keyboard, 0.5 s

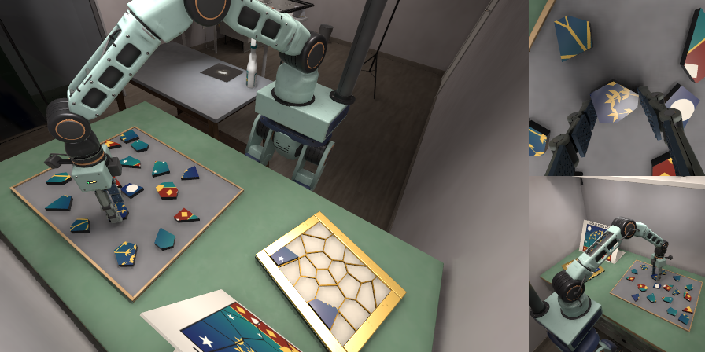R -350 588 418, 0 100 1, -31 -1 95, 57. Base. Camera 628, 8 71 70, 99 -11 0

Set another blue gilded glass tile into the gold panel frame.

> d41 r35 s15 e6 x5
